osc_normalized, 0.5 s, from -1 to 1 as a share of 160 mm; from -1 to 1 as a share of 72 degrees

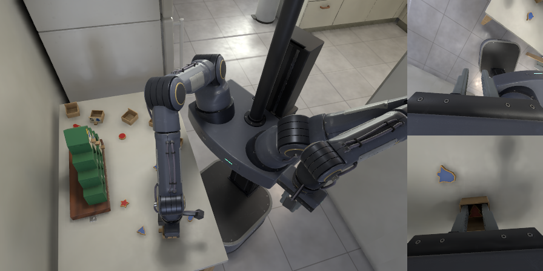R 473 91 27, 0 0 -100, 62 78 0, 26. L 236 324 294, 0 0 -100, 0 -100 0, 25. Base. Camera 661 361 1012, -45 -41 -80, -73 67 7

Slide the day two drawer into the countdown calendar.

[0.044, -0.040, 0.294, 0.045, 0.055, 0.001, 0.46, -0.002, 0.001, 0.000, 0.000, 0.000, 0.000, 0.55, 0.000, 0.000, 0.000]
